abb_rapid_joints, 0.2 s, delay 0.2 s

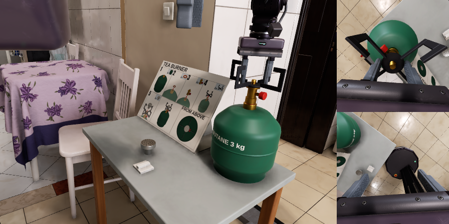R joints 151 29 -117 133 -57 42 -132, 323 -81 452, 0 0 -100, -56 -83 0, 110. L joints 102 5 -121 53 -72 27 21, 619 91 295, 0 0 -100, -88 47 0, 51. Torso joints 788. Camera 147 -447 450, 34 87 -36, 94 -35 4
T_ROB_R: MoveAbsJ [150.7,28.8,-116.8,132.7,-56.9,41.7,-132.0], vmax, fine, tool0;
T_ROB_R: g_MoveTo 110.0;
T_ROB_L: MoveAbsJ [102.0,5.4,-120.9,53.2,-72.4,27.0,20.7], vmax, fine, tool0;
T_ROB_L: g_MoveTo 51.5;
Set_torso [787.6];

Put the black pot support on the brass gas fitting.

T_ROB_R: MoveAbsJ [150.7,28.7,-116.9,132.6,-56.9,41.7,-132.0], vmax, fine, tool0;
T_ROB_L: MoveAbsJ [101.4,5.1,-121.1,52.6,-72.1,26.9,20.6], vmax, fine, tool0;
T_ROB_L: g_MoveTo 69.5;
